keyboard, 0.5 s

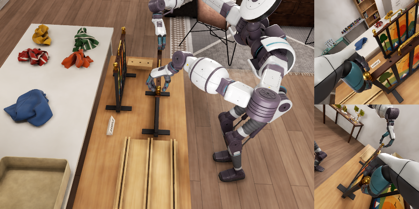R 65 1058 1736, -1 100 1, 11 1 -99, 33, tips 21 31 153, 34 84 154, 9 85 155. L 52 1057 1292, 1 100 0, 98 -1 -19, 34, tips 22 -31 153, 34 -85 154, 9 -85 154. Base. Camera 1453, 3 67 74, 100 -4 0

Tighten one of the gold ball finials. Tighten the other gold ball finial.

R> a1 s1 q50 x13 thumb 0 6 0 index 0 -6 0 middle 0 -6 0 L> d1 q49 x19 thumb 0 -11 0 index 1 11 0 middle 0 11 0
